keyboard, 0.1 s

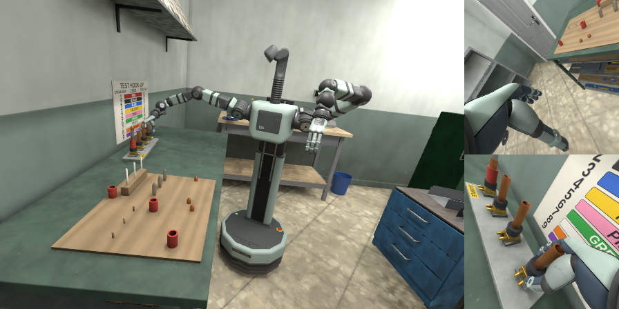R -511 388 1335, 13 97 -21, -83 -1 -55, 39, tips 12 13 104, 20 65 105, 6 65 105, -9 34 55. L 332 214 779, 0 100 0, 41 0 91, 81, tips 13 10 103, 18 -89 104, 3 -89 105, -11 -90 102. Base. Camera 455, 4 34 94, 99 -11 0

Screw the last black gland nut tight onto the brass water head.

R> a1 q4 x9 L> w1
